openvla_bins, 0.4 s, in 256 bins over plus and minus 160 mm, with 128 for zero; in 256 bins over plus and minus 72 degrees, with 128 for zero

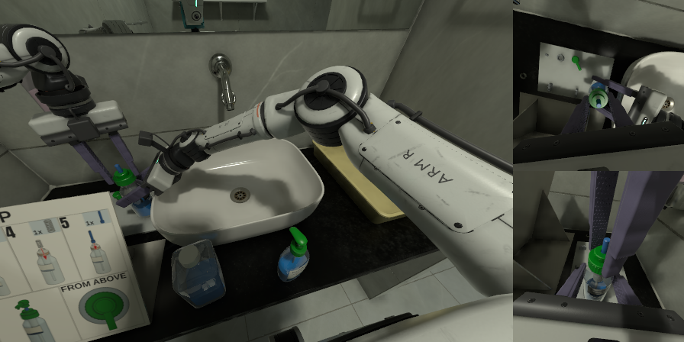R -358 62 480, -84 47 28, -13 -66 74, 59. L -341 7 434, 0 75 67, 82 -38 43, 45. Base. Camera 460, 0 -74 -67

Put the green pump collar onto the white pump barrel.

128 128 128 128 128 128 97 129 128 128 129 160 157 69 128 128 128
